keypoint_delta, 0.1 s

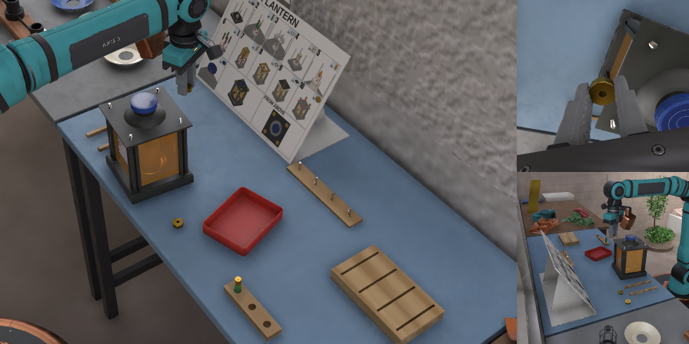R -114 1049 1325, -1 100 0, -45 0 -89, 22. Base. Camera 2105, 3 70 71, 100 -4 0

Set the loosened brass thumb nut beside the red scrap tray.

R555530468496499476505499524 B500500500
